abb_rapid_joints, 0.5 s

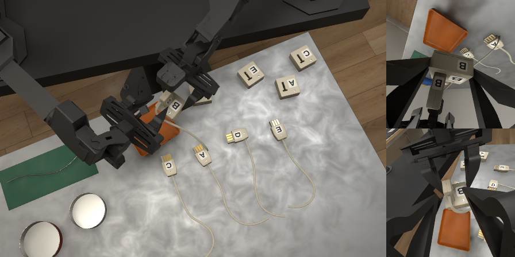R joints 35 38 59 55 89 82, 390 -38 207, -51 64 -58, 78 62 0, 40. L joints 57 20 92 -3 33 6, 365 5 149, 34 -48 -81, 80 60 -2, 54. Camera 705 -3 1096, -27 4 -96, 22 98 -2
T_ROB_R: MoveAbsJ [34.8,37.6,59.5,54.8,88.8,82.0], vmax, fine, tool0;
T_ROB_R: g_MoveTo 40.0;
T_ROB_L: MoveAbsJ [57.4,19.7,91.5,-3.1,32.9,6.5], vmax, fine, tool0;
T_ROB_L: g_MoveTo 54.1;

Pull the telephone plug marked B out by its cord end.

T_ROB_R: MoveAbsJ [37.7,38.9,62.3,55.8,85.7,80.1], vmax, fine, tool0;
T_ROB_L: g_MoveTo 49.4;
